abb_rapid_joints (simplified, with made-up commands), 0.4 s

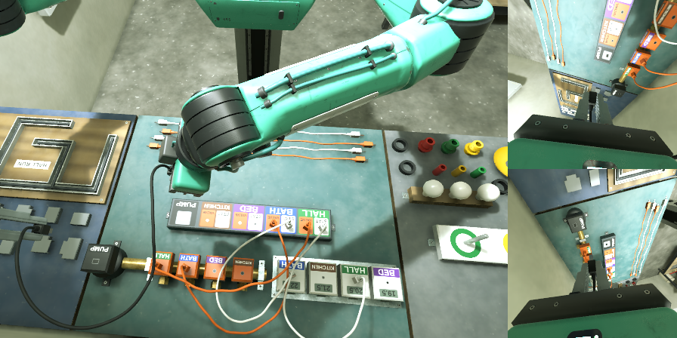R joints 104 30 -102 41 126 -98 -74, 763 -311 289, -12 39 -91, -99 3 15, 14. L joints 102 11 -92 69 122 -74 -31, 647 -99 290, -12 -47 -87, 99 1 -14, 14. Torso joints 653. Base. Camera 858 50 747, -44 -3 -90, -7 100 0
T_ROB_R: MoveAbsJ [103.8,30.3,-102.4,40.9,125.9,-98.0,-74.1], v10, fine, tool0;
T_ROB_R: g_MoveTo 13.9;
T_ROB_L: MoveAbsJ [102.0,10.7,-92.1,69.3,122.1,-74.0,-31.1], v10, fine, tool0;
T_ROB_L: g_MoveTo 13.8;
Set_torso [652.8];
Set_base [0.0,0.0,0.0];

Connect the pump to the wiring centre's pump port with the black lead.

T_ROB_R: MoveAbsJ [96.0,34.6,-97.1,42.1,130.1,-87.4,-83.0], v200, fine, tool0;
T_ROB_R: g_MoveTo 0.0;
T_ROB_L: MoveAbsJ [96.3,10.0,-94.3,72.6,115.4,-58.9,-33.5], v200, fine, tool0;
T_ROB_L: g_MoveTo 0.0;
Set_base [0.1,-0.1,0.0];
